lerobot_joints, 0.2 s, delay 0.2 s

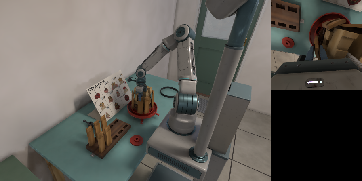R joints 67 37 55 129 -51 40 8, 415 -138 199, -1 0 -100, 30 -95 0, 20. Torso joints 596. Base. Camera -82 738 894, 45 -72 -53, -85 -53 1
{"j1.pos": 66.8, "j2.pos": 37.0, "j3.pos": 55.0, "j4.pos": 129.0, "j5.pos": -50.6, "j6.pos": 39.9, "j7.pos": 7.9, "grip.pos": 18, "t1.pos": 596.4, "forward.pos": 0.0, "left.pos": 0.0, "turn_left.pos": 0.0}

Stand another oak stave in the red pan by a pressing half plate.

{"j1.pos": 70.3, "j2.pos": 34.0, "j3.pos": 59.5, "j4.pos": 128.3, "j5.pos": -45.4, "j6.pos": 42.9, "j7.pos": 3.8, "grip.pos": 18, "t1.pos": 596.5, "forward.pos": 0.0, "left.pos": -0.1, "turn_left.pos": 0.0}
